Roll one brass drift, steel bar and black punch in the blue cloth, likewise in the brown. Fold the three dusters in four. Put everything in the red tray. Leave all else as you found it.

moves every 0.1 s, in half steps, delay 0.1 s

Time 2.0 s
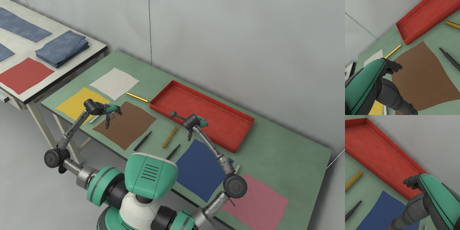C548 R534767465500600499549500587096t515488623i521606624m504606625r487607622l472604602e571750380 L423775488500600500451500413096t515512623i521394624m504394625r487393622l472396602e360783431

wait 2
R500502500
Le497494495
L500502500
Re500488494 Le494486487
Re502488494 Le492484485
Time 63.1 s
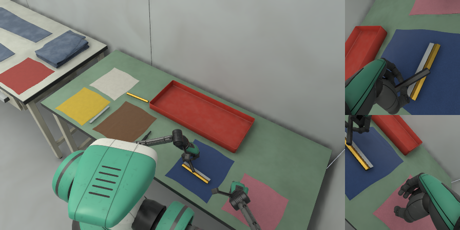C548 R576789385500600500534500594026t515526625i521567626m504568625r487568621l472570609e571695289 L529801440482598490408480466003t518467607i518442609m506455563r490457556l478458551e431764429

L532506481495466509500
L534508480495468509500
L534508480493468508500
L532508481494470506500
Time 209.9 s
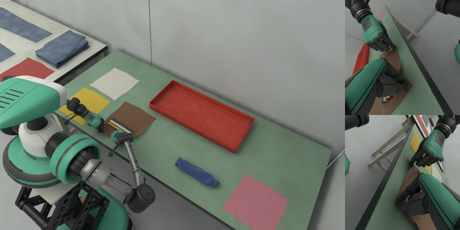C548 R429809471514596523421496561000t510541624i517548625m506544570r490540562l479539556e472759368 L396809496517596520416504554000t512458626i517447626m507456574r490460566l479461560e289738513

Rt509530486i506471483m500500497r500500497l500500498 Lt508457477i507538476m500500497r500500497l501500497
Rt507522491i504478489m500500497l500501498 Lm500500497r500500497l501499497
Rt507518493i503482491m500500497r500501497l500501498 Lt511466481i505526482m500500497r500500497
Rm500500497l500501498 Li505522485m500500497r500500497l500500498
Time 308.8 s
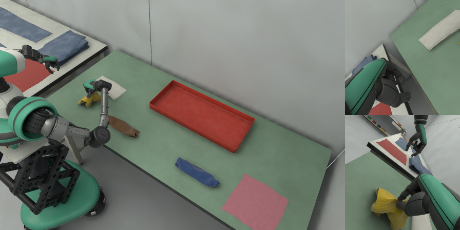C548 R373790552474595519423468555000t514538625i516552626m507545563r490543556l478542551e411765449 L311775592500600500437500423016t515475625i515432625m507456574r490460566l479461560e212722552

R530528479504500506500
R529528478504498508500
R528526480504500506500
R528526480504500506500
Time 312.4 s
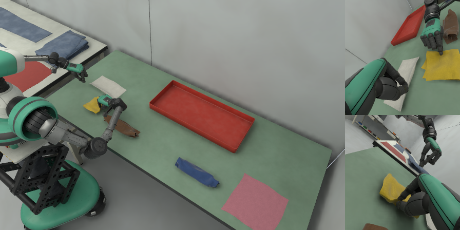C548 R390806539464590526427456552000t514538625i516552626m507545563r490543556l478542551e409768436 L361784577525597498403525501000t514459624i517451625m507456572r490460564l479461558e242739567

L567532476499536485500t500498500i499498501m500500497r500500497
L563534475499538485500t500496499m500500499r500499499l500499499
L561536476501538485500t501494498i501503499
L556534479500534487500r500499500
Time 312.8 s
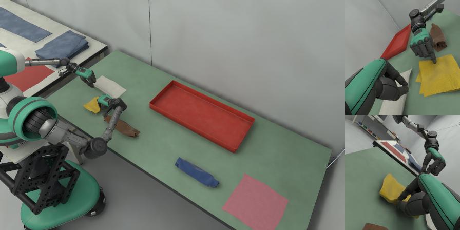C548 R390806539464590526427456552000t515538625i516552626m507545563r490543556l478542551e409769436 L375791572532594489409534525000t514460625i517449626m507456569r490460562l479460556e255747568

L551534479499528489500m500500499r500499499
L544532481499520491500t501496499i500501499m500500499
L539534484500514494500t501497499m500500501r500500501
L532528487499508496500i499500500m500500502l500500501
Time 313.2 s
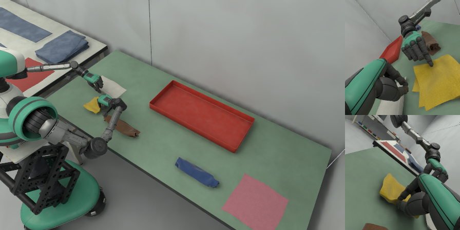C548 R390806539464590526427456552000t515538625i516552626m507545563r490543556l478542551e409769436 L386798567536592482418540541000t514461624i518450625m507456569r490459561l479460556e270755564

L525526489499506497500t500497499i499499500m500500503r500501502l500501502
L518520491499504497500t500496499i500500499
L513516494t501495498i501502499m499500500r499500500l501500500
L508508496501502498500t501497499i501499500m500500499l500500499
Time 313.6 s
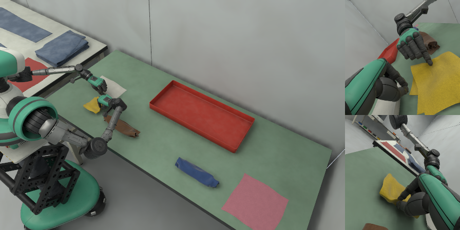C548 R390806539464590526427455552000t515538625i516552626m507545563r490543556l478542551e409769436 L390803565537591479421542544000t514461624i517450625m507456572r490460563l479461558e277759561

Li500499500m500501500r500499500l500499500
Lt501496499m500500501r500500501
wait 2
Lm500500499l500501500
L500500500
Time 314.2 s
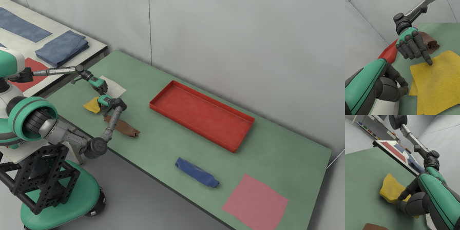C548 R390806539464590526427455552000t515539625i516552626m507545563r490543556l478542551e409769436 L391804565537590479421543544000t514462624i518451625m506456571r490460564l478460558e278759561

L500502500
L501506498t500496499l501500500
L503510497
L503512497t500497499i500498500
L503514497e504500501
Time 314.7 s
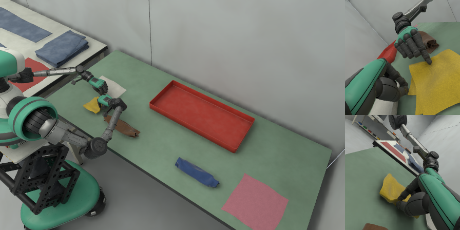C548 R390806539464590526427455552000t515539625i516552626m507545563r490543556l478542551e409769436 L392806564537590479421543545000t514462624i518451625m506457571r490460564l479461558e279760560

L503514497m500500501e502500501
L503510499e503502499
L501506498r500500499e503502497
L501504498t502481493i503516492m500500499l500500499
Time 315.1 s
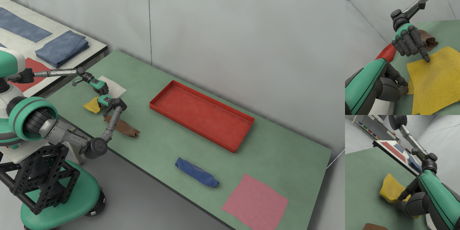C548 R390806539464590526427455552000t515539625i516552626m507545563r490543556l478542551e409769436 L392808564537590479421543544000t514462624i518451625m506457572r490460564l479461558e280760560

Lt505468484i506529482m500500497r500500497l500500498
Lt507462478i509535475l501500498
Lt508463479i509534476m500500497r500500497l501499498
Lt510465481i508532478m500500497r500500497l501499498
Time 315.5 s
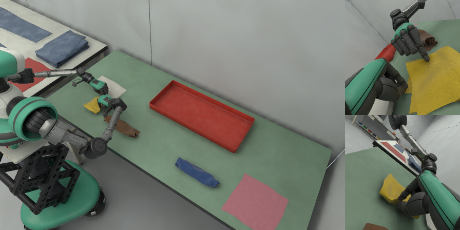C548 R390806539464590526427455552000t515539625i516552626m507545563r490543556l478542551e409769436 L392809564537591479421542544000t509448619i520465618m506456569r490460561l479461556e280760560

Lt509479488i503514490m500500497l500500498
Lm500500497r500499497l500500498
Lt509481489i503511491m500500497l500500498
Lt507489495i502505497m500500497r500499497l500499498
Lt506498500i501498502m500500497l500499498
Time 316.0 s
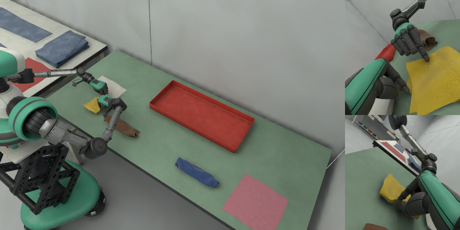C548 R390806539464590526427455552000t515539625i516552626m507545563r490543556l478542551e409769436 L392809564537591479421543544000t510443616i520469616m506454567r490459557l479460552e280760560

Lt505505502i500491505m500500497r500499497l500499498
Lt504513505i499485507l500499498
Li500486506m501501498r499498500l500499500
L500502500m501502500r499499503l501500502
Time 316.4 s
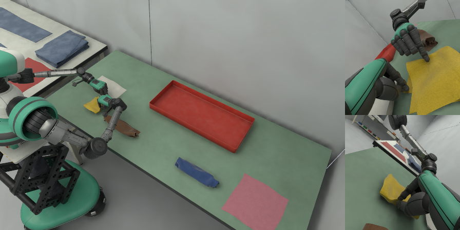C548 R390806539464590526427455552000t515539625i516552626m507545563r490543556l478542551e409769436 L392809564537591479421543544000t509450619i519460622m506454564r490458554l478458550e280760560

L500504500m500502502r500500504l501501504
L501506498t504506503m500501503r500501504
L501506498t505500501i502502499m500500503r500501503l500501503
Lt507486494i504515490m500500502l500501501
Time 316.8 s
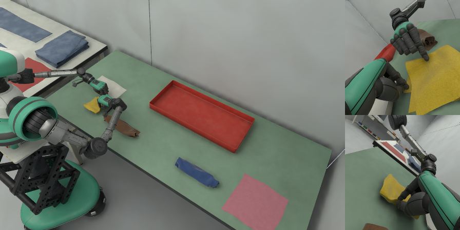C548 R390806539464590526427455552000t515539625i516552626m507545563r490543556l478542551e409769436 L392810563537590479421543544000t509452620i520458623m507456566r490458559l479459553e280760559

Lt509473485i506526480m499500500r500500499
Lt509474485i506524481m500500498r500499498l501499498
Lt509477487i505517487m500500497r500499497
Lm500500497l500499498
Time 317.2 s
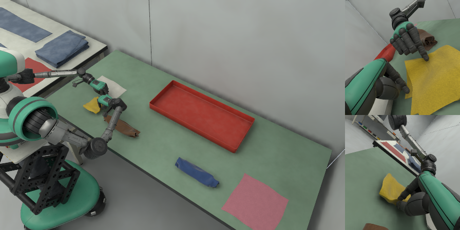C548 R390806539464590526427455552000t514539625i516552626m507545563r490543556l478542551e409769436 L392810563537590479421543544000t509444617i521469615m506455566r490458558l479459553e280761559

Lt510480489r500499498l500499498
R502500501 Li504514489
R504500499 Lt510481490i504515489
R509498499 L497504501i503515489
R511498498 L495504503
